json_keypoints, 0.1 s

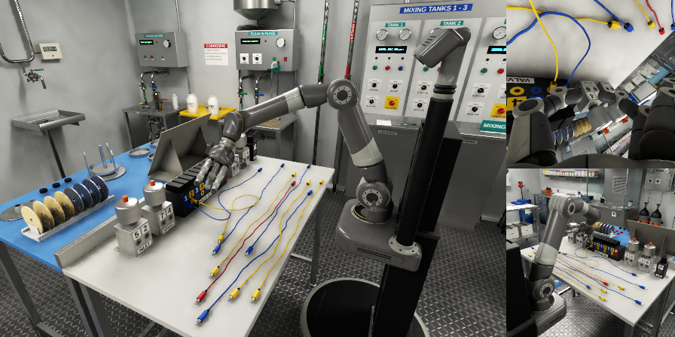R 632 284 143, 17 58 -79, -45 76 46, 24, tips 0 -25 158, 30 122 159, 0 22 160, -30 124 157. Base. Camera 48 1048 668, 41 -81 -42, -90 -45 -2
{"arm": {"points": [612.0, 213.6, 238.7, 642.5, 266.9, 133.2, 622.4, 300.5, 153.6], "thumb": [0.0, -25.1, 157.9], "index": [30.3, 122.3, 159.1], "middle": [0.0, 22.3, 160.2], "ring": [-30.3, 124.3, 157.0]}, "base": [0.0, 0.0, 0.000]}

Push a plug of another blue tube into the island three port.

{"arm": {"points": [598.8, 231.3, 247.5, 626.3, 284.2, 141.1, 600.3, 315.5, 159.2], "thumb": [0.0, -25.0, 157.9], "index": [30.3, 125.9, 155.6], "middle": [0.0, 22.1, 160.1], "ring": [-30.3, 124.3, 156.9]}}
